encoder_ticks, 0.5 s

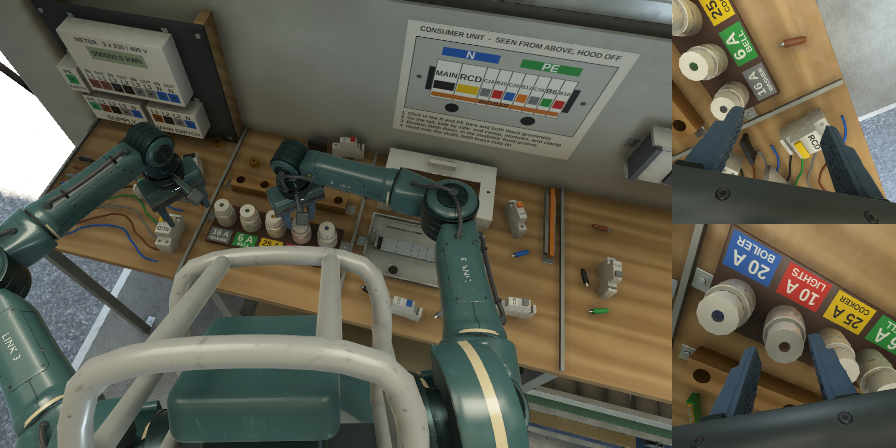R joints 85 13 -92 72 -94 85 41, 525 -31 91, 1 0 -100, -31 95 0, 44. L joints 97 37 -97 84 96 -87 -106, 530 196 166, 0 0 -100, -47 88 0, 70. Torso joints 382. Base. Camera -1 -48 943, 50 -6 -86, -14 -99 -1
3010,2195,996,2868,976,3010,2518,44,3147,2469,946,3000,3135,1054,842,70,382,0,0,2048

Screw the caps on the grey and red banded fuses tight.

3077,2310,1037,3072,1026,3084,2603,70,3147,2470,946,3000,3135,1054,842,70,382,0,0,2048
